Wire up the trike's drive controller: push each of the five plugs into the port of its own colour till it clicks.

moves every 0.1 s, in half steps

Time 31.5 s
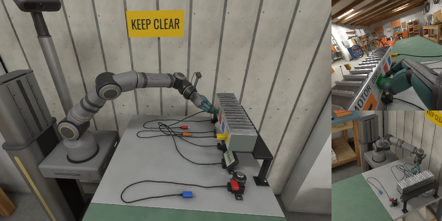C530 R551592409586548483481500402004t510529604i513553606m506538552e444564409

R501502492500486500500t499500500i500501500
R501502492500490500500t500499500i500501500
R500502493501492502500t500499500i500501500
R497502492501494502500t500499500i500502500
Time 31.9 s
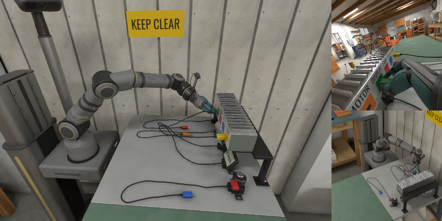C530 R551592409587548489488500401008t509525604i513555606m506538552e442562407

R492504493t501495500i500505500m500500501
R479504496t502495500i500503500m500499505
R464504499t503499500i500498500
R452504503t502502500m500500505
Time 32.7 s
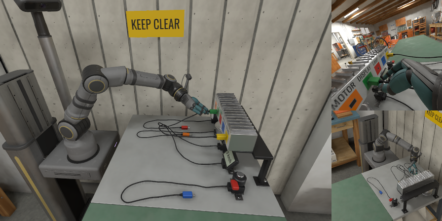C530 R542593409587548490489500401005t513526604i513552605m505537563e434556406

R500500500t500503499i500496499m500500499
R504500499t500501500i500499500m501500500
R509500498t500502500i500497500m500500499
R513500498t501506498i501494498m500500498
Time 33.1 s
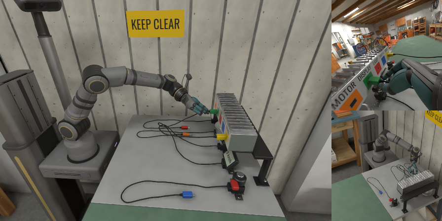C530 R542594409587549490489500401003t513527604i513550605m505537562e434556406

R513500498t500500501i500499500m499500500
R513498498t499502501i500498501m500500501
R512498499t500498501i500502501
R512498499t501504498i501496498m500500499
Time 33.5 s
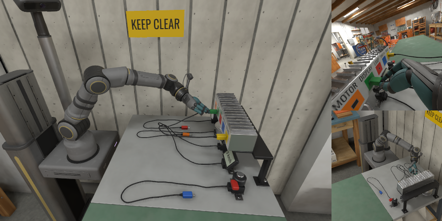C530 R543593409587549490489500401000t512529604i513548605m505537562e436557406

Rt502508497i502492496m500500497
Rt502510496i502490496
Rm500500497
Rm500500497
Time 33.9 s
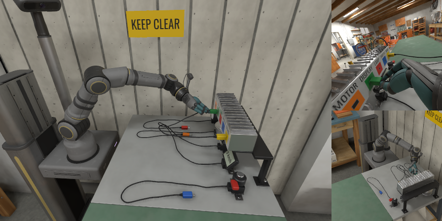C530 R543593409587549490488500401000t513531603i514548604m505537558e436557406

Ri502489496
Rm500500497
R513502500
R516504501
R520504503m500500498
R521504502
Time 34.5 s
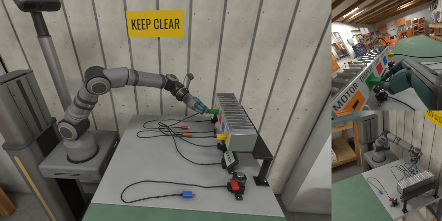C530 R544593409587549490488500401000t512531603i514548605m505537555e437557407

R522504503
R524502502m500501498
hold
hold
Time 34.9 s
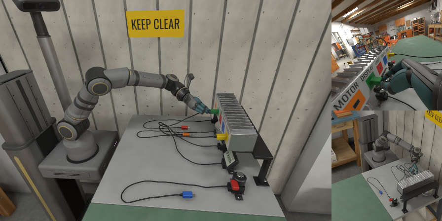C530 R544594409586549489488500401000t512531603i513548605m505538553e438558407

hold
hold
R513502500
R502504499
R496504498
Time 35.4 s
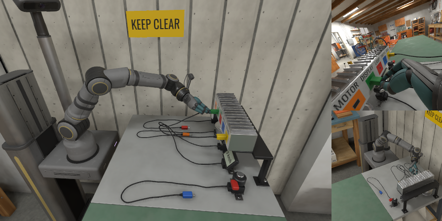C530 R544594409587549489488500401000t513531603i514548605m505538553e437558407

R493504498
hold
hold
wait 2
R502500499t500509497
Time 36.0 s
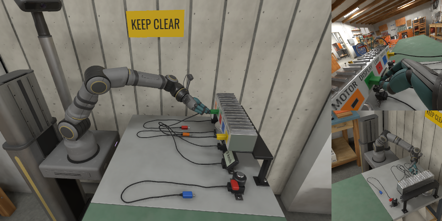C530 R544594409587549490489500401000t514531603i514547604m505538553e436557406

R504500499t499504499i500496498m500500502
Rt499493501i499507500m500499505
R502500499t499487501i499514501m500497507
R500498497t499485501i499516501m500499507
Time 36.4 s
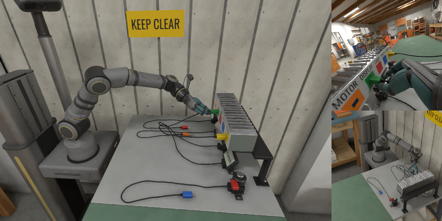C530 R544594409587549490489500401010t513523604i513556605m505536558e436557406

R498494497i499511501
R487482500500500503500t500495500i500504500m500501503
R471472502502502509500t500499500
R446460508502502516500
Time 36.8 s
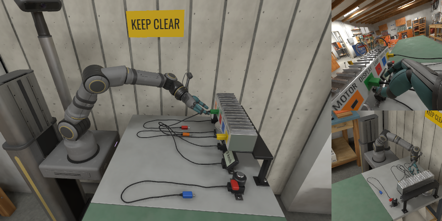C530 R541592409586551490489500401021t513516604i513563605m505537562e435556406

R419456516502502523500
R398470527503502528500
R384490535504504532500
R377512543505504534500
